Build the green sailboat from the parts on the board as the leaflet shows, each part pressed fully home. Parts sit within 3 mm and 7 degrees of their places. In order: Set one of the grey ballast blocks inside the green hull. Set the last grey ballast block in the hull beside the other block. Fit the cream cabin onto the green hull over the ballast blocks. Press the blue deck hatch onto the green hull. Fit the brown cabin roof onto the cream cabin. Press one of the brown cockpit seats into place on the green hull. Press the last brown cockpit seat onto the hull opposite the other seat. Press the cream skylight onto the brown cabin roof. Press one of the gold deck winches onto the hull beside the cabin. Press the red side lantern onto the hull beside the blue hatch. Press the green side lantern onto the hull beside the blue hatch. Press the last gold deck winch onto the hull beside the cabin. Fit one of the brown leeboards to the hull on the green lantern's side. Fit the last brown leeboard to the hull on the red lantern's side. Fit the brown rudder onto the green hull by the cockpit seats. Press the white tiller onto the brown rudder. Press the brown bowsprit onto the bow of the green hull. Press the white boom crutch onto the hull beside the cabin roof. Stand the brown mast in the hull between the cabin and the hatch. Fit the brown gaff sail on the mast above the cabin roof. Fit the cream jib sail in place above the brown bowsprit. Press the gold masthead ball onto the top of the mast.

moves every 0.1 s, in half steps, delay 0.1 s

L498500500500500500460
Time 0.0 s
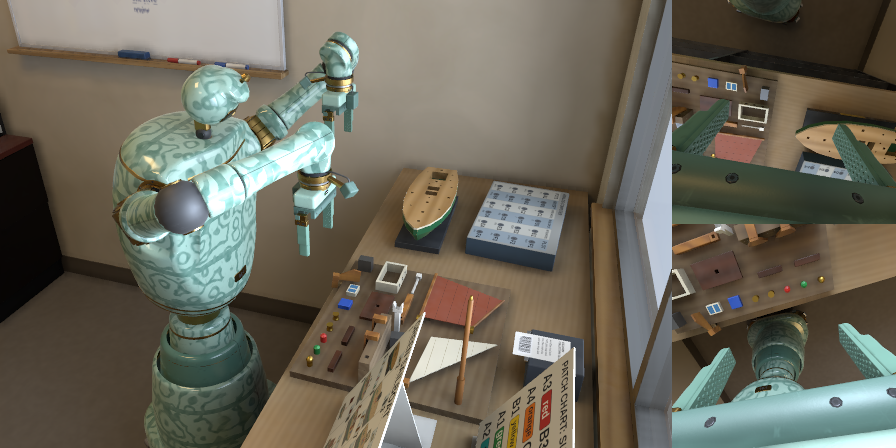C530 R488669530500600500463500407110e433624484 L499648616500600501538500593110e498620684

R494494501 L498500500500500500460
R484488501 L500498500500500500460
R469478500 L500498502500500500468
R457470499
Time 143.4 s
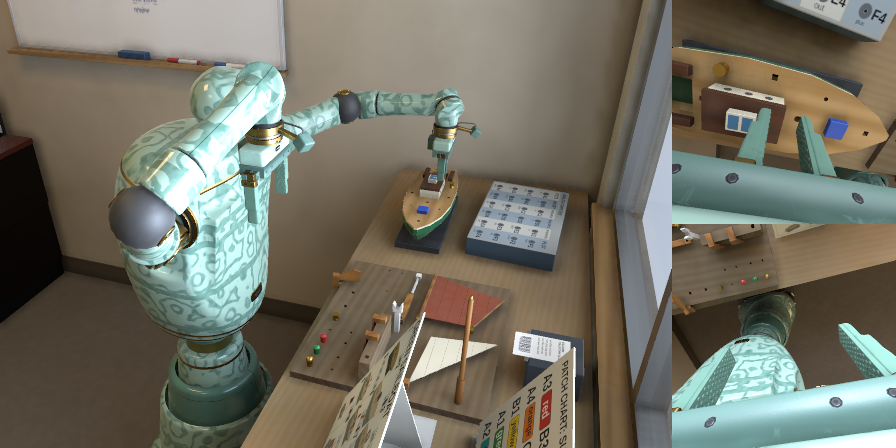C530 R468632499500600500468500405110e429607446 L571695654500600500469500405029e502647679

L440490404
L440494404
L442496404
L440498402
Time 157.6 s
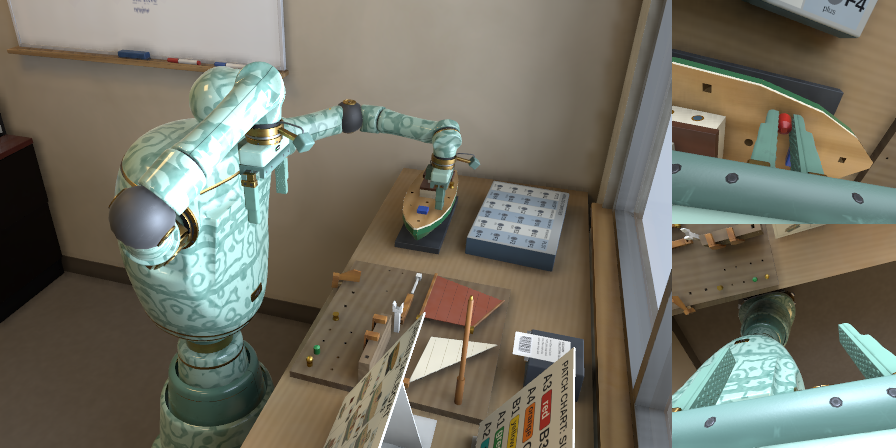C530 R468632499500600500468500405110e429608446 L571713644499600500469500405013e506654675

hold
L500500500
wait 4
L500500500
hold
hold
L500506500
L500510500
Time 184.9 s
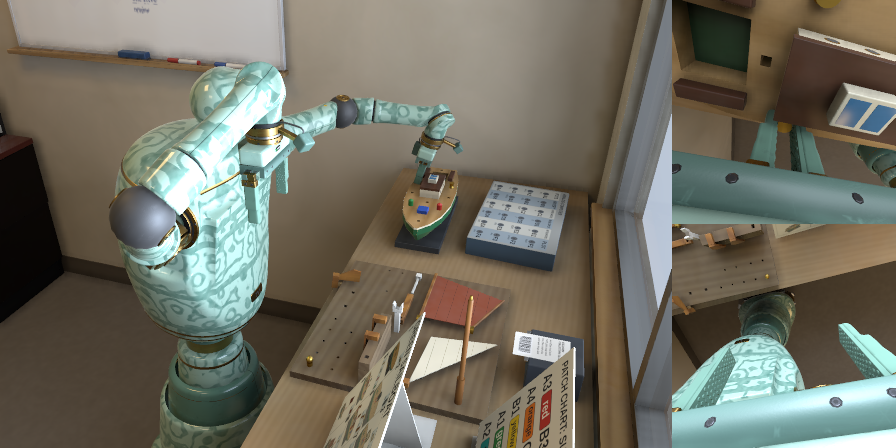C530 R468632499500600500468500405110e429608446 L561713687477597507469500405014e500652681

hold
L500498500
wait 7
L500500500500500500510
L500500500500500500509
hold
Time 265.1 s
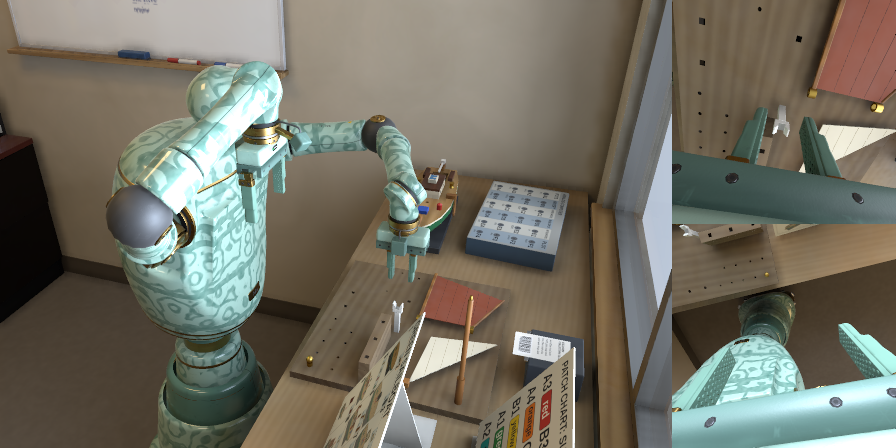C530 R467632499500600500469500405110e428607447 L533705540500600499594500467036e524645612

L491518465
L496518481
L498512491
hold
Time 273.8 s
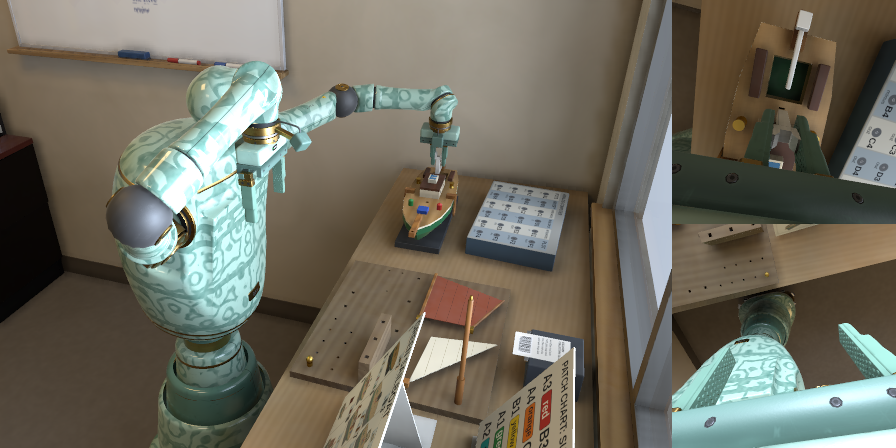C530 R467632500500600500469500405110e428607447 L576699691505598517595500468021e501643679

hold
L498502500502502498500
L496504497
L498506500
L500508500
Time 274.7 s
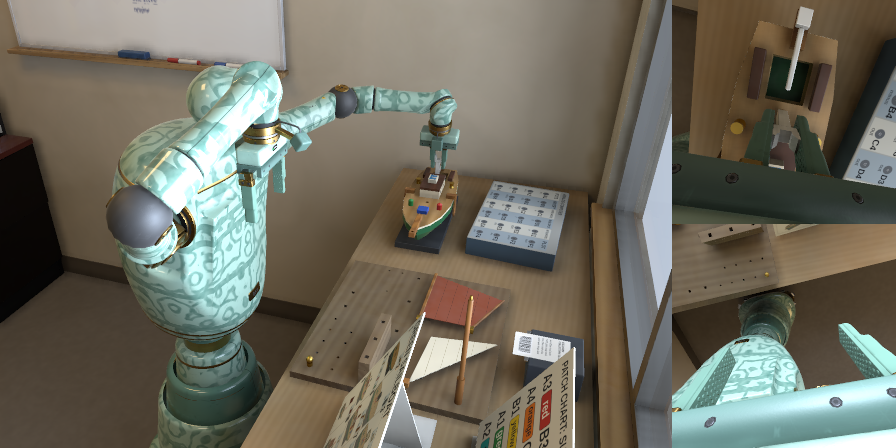C530 R467632500500600500469500405110e428607447 L576702691506598518595500467021e500644679

L500510500
L500508500
hold
hold
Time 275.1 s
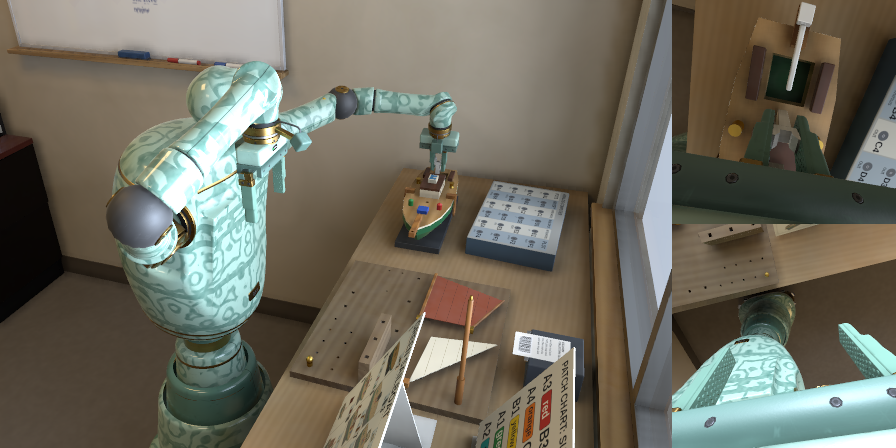C530 R467632500500600500469500405110e428607447 L576704690506598518595500468021e500645679

hold
L498506502
L498510502
L498516502
L500520502498500500500
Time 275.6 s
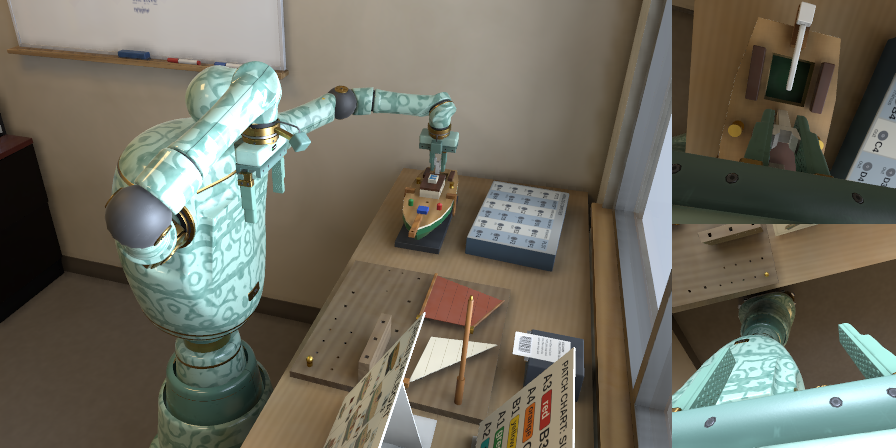C530 R467632499500600500469501405110e428607447 L576704690507598518595499467021e500645680

L500520502
L498518502
L498508502
L498500502
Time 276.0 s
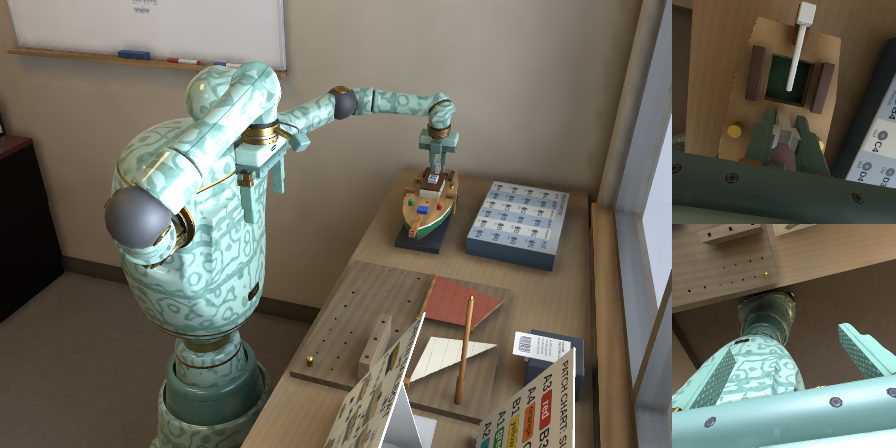C530 R467632499500600500469501405110e428608447 L576704691507598518595499467021e500645680

L498498500
hold
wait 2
L498496500500500500510
L498496500500500500508
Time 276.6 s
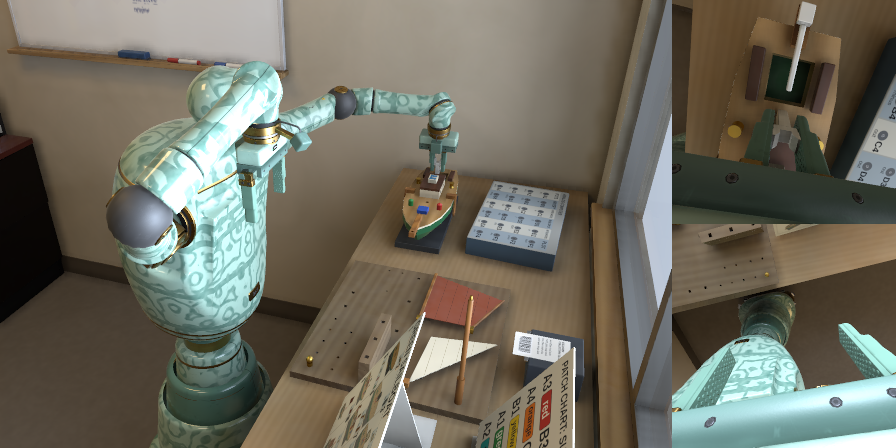C530 R467632500500600500469500405110e428607447 L576704691507598517595499467021e499645680

hold
L500500500
hold
hold
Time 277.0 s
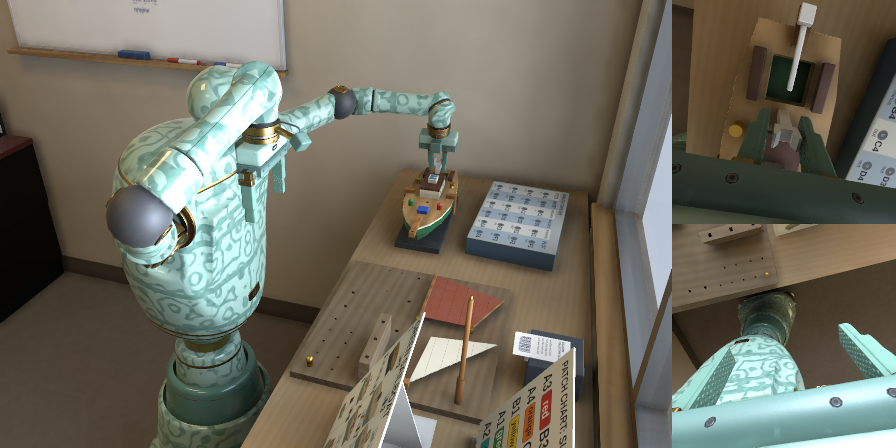C530 R467632500500600500469500405110e428607447 L576704691507598517595499467029e499645680

hold
L498486498
L497470493
L496450489
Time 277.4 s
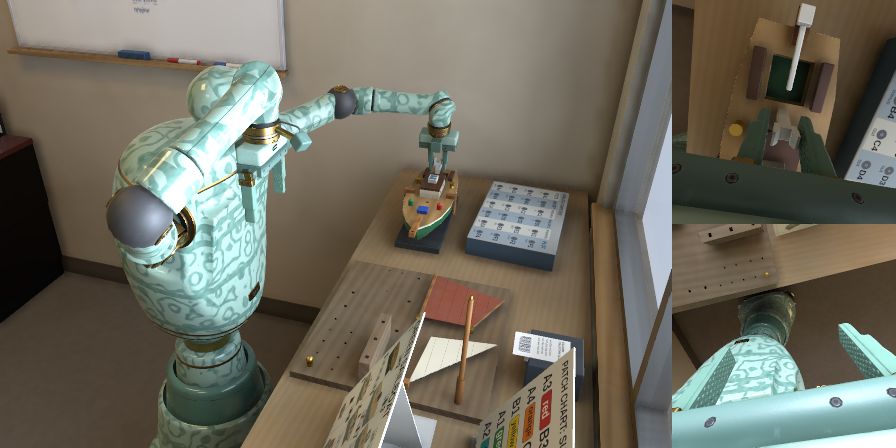C530 R467632500500600500469500405110e428607447 L576701690507598517595499467029e499644680

L495442485498500502500
L492452470489494504500
L491474455478486508500
L491492445472482509500
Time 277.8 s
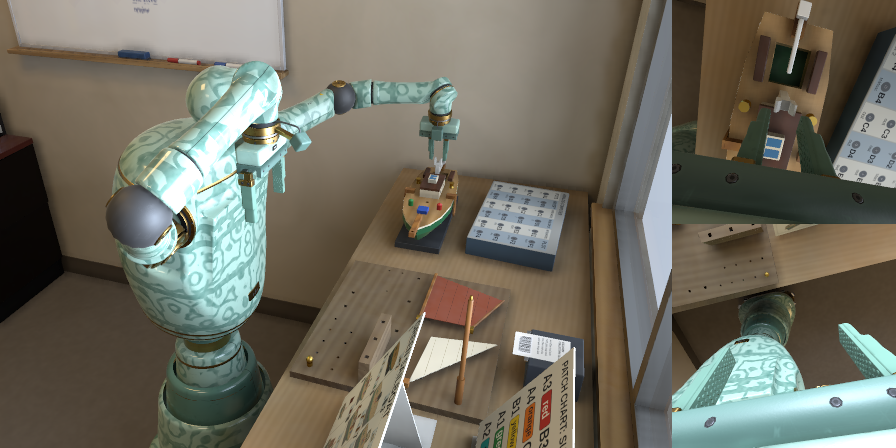C530 R467632500500600500469500405110e428607447 L575692684504599510596499472029e499641679

L492502439468480508500
L492506439466480507500
L494508442466480505500
L495508444467482503500
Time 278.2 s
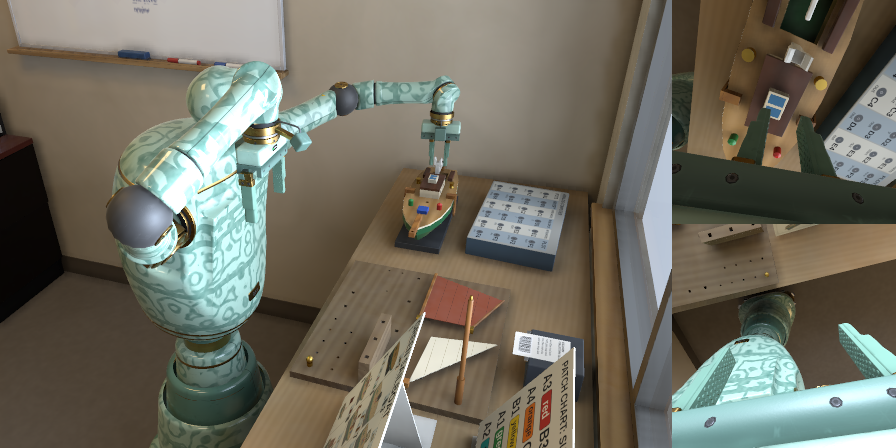C530 R467632500500600500469500405110e428607447 L573693672499599487599499486029e501642678

L494508448469484502500
L495508454473486503500
L496506460477486501500
L498504471484490501500e494504507
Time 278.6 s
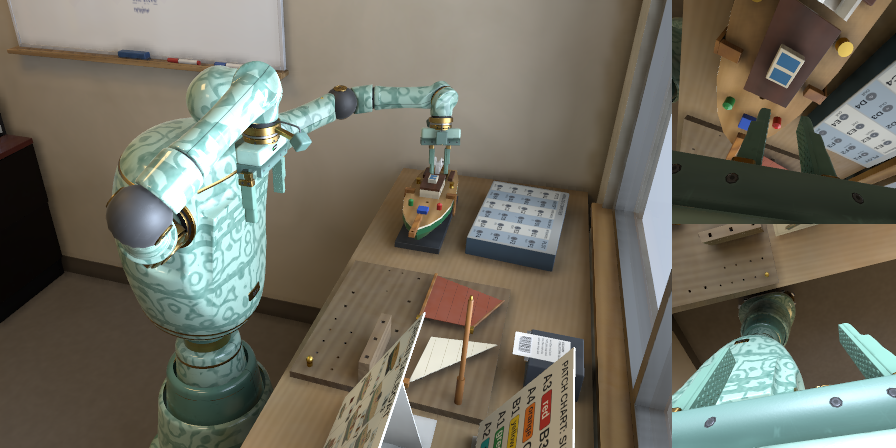C530 R467632500500600500469500405110e428607447 L572695662499595468600500497029e499645680

L496502479488492500500e492498509
L498500487e497500504
hold
L498500500498500500500
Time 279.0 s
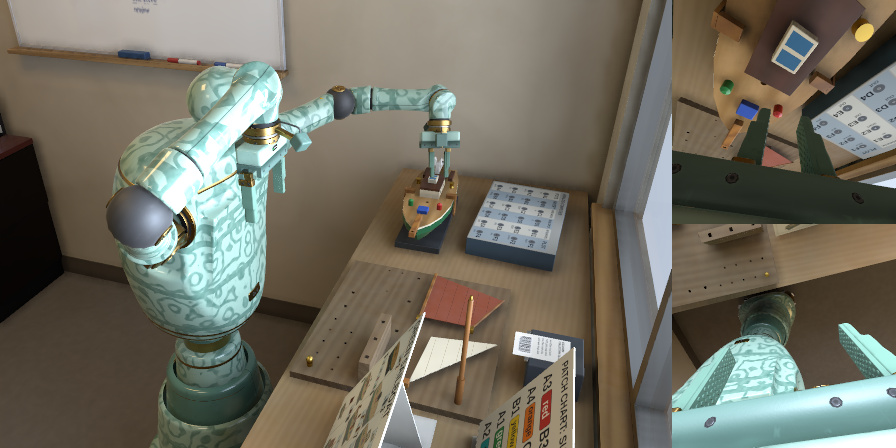C530 R467632500500600500469500405110e428608447 L572695659501593463600500501029e498645681

hold
hold
hold
B501498494
B502495482
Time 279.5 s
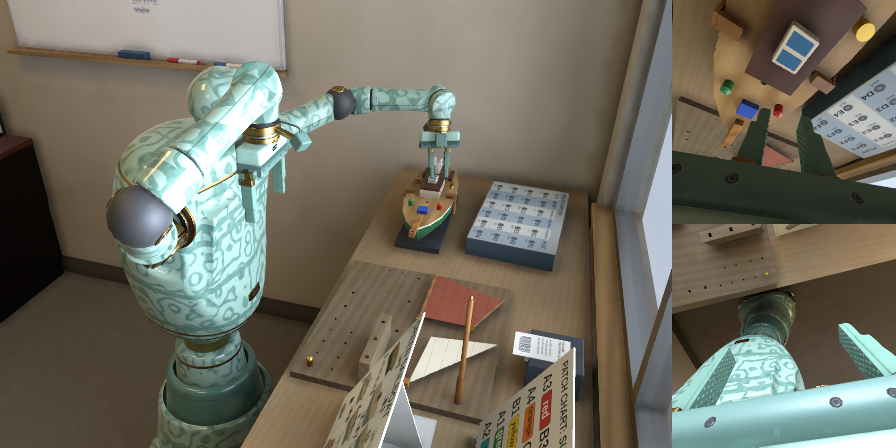C530 R467632500500600500469500405110e428608447 L572695659501592462600499501029e499646681

B503491469
B504487457
B505483446
B505481436
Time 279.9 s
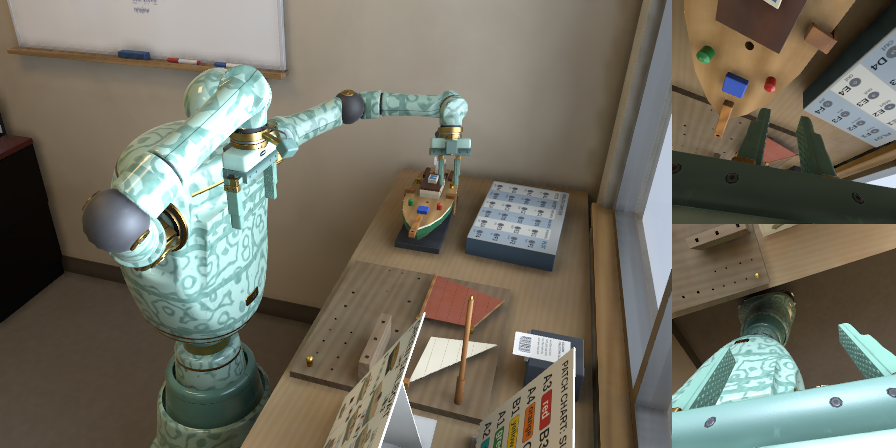C530 R460632490500600500459500409110e413607440 L580695638497592462600499491029e511646664

B506479429
B506477425
B507475421
B507476421
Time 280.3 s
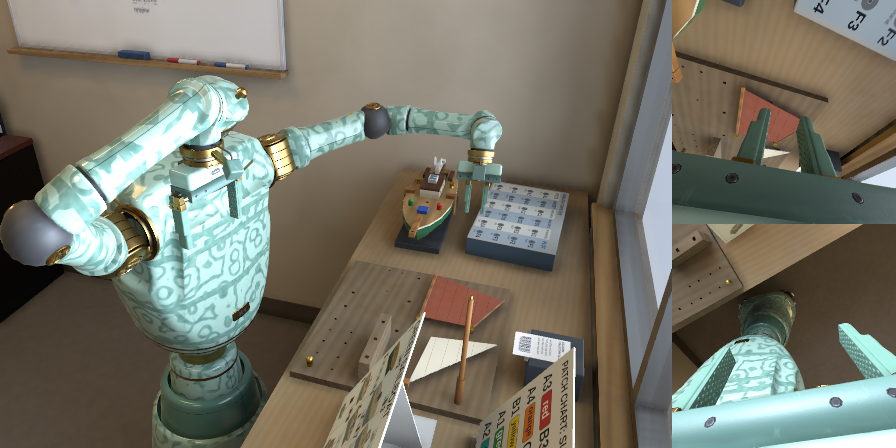C530 R444632474500600500444500417110e392608434 L589695598490592463596500473029e524646640

B506477422
B506477425
B506479431
B505482439
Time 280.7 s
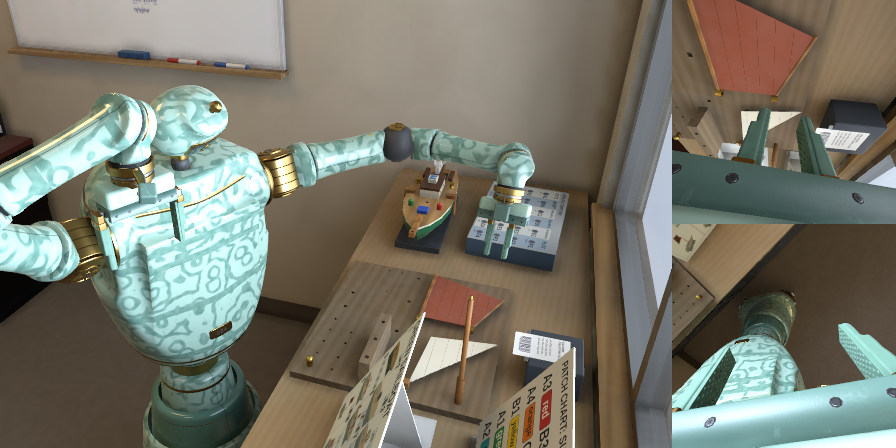C530 R417632458500600500425501434110e354608432 L588695542481593467587500450029e537646595

B504484448
B504488460
B503492473
B502496485
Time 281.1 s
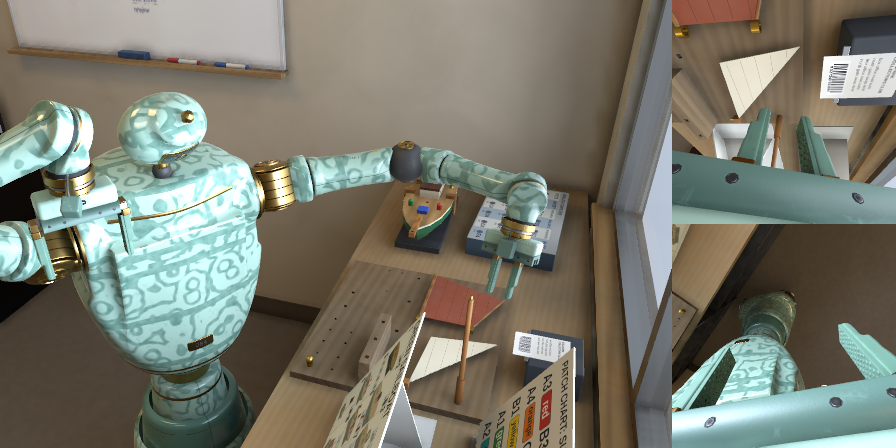C530 R402632452501600500417501444110e339608434 L582695513477593470579500439029e538646576

hold
hold
hold
L500498500
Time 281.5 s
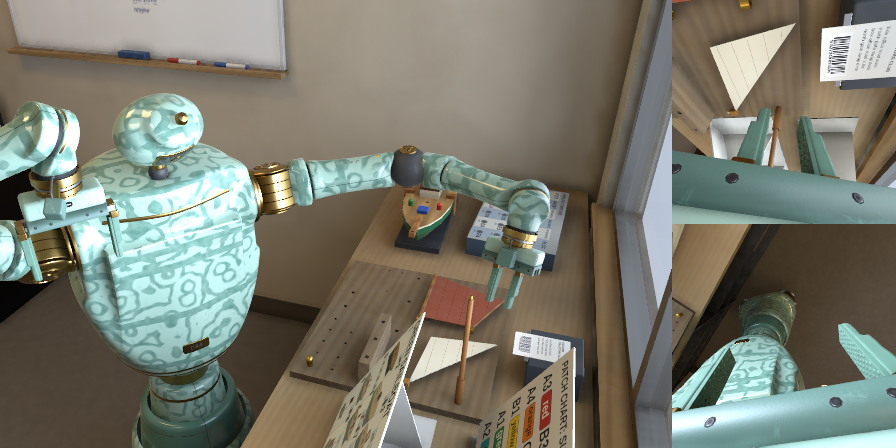C530 R400632451500600500416500446110e336608435 L581695508477593470578500437029e539646572

hold
hold
hold
L495502497498498502500
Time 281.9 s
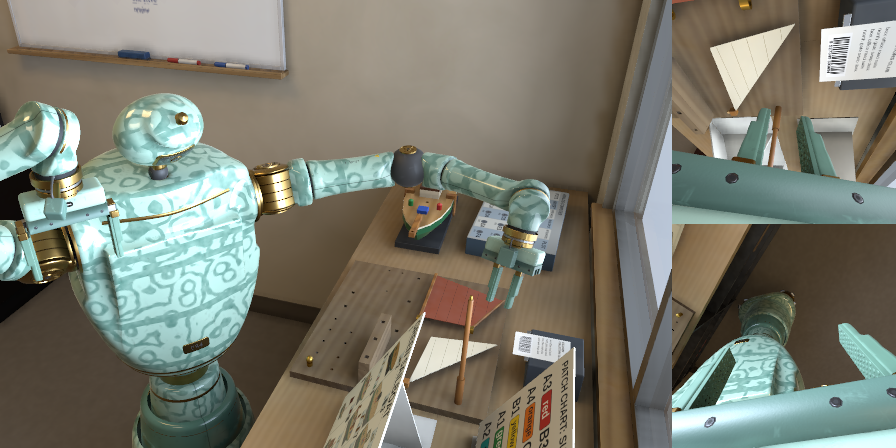C530 R399632451500600500416500446110e336608435 L582695508477593470578499437029e539646572

L490506490493494505500
L485512485488492508500
L480518480486490509500
L475524474481488512500
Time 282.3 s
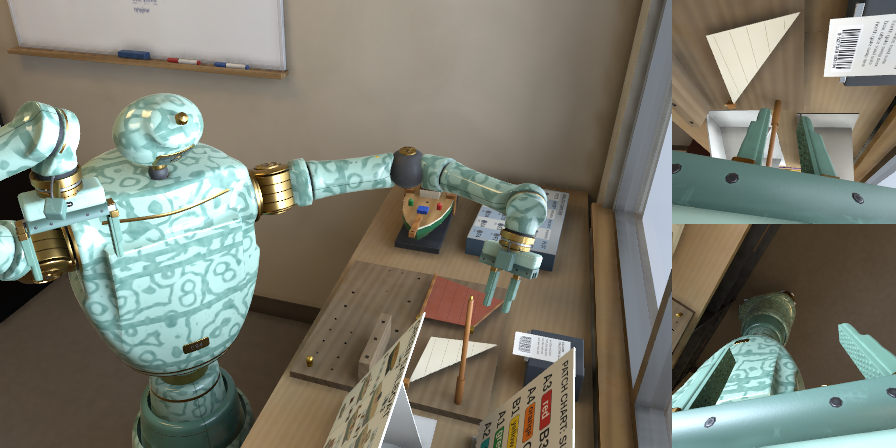C530 R399632451500600500416500446110e336608435 L579697505474590464581499441029e539647573

L470526469479486514500
L468528465474484515500
L466528465472482515500
L466530465472482515500
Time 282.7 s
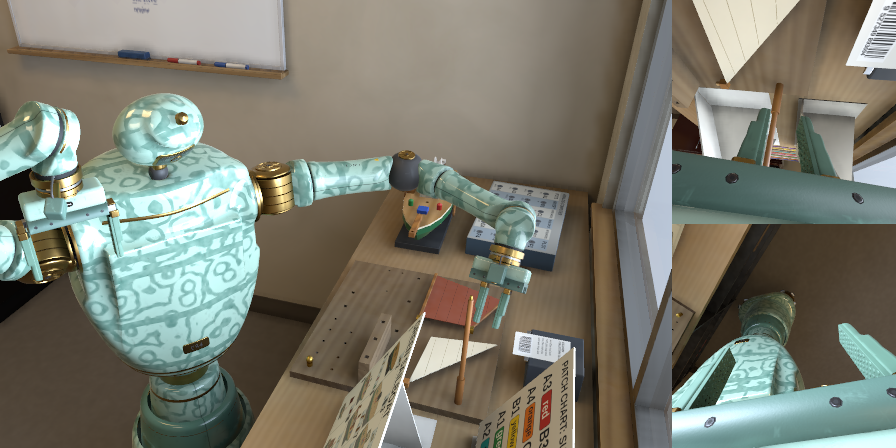C530 R399632451500600500416500446110e336608435 L572704498470578445587499451029e537652579

L466530465473482513500
L470528465475484511500
L473524470478486510500
L479522475480488506500
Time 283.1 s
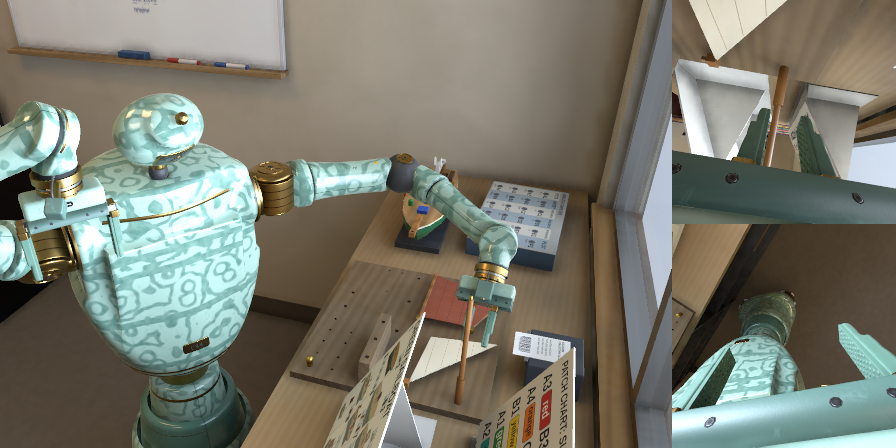C530 R399632451500600500416500446110e336608435 L566710491471565430592500462029e536656583

L484520478485490505500
L487518483489492504500
L491516486491494502500
L493508493
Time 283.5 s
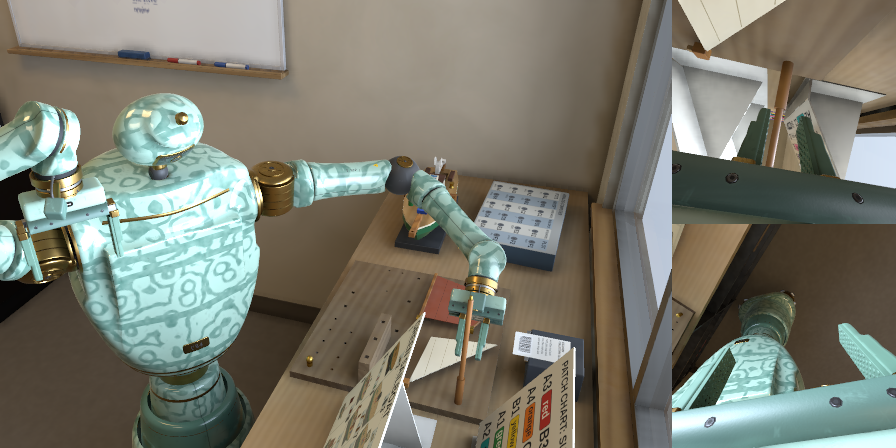C530 R399632451500600500416500446110e336608435 L563714487473558423594500467029e536657584

L496502497
hold
hold
L495506495502502502500
L491512486
